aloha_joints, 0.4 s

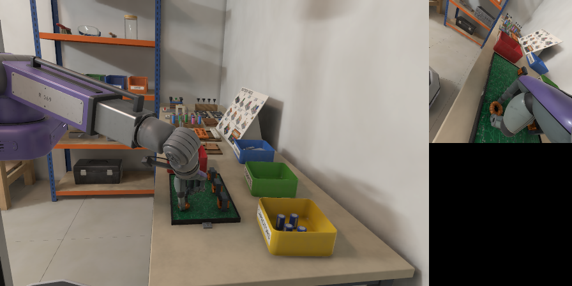R joints 40 79 96 35 -91 -109, 513 -260 28, 0 0 -100, 42 91 0, 9, tips 15 27 122, 15 67 123, 7 33 81, -8 30 73, -16 31 64. Torso joints 687. Base. Camera 372 -958 417, 28 92 -28, 96 -28 6
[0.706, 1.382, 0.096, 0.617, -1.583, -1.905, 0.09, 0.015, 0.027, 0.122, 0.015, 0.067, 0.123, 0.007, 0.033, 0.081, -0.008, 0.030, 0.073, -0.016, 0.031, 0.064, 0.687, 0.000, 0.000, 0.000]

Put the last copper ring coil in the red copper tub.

[0.705, 1.410, 0.093, 0.617, -1.606, -1.888, 0.00, 0.020, 0.069, 0.099, 0.024, 0.022, 0.101, 0.007, 0.032, 0.074, -0.008, 0.029, 0.067, -0.016, 0.030, 0.059, 0.687, 0.000, 0.000, 0.000]
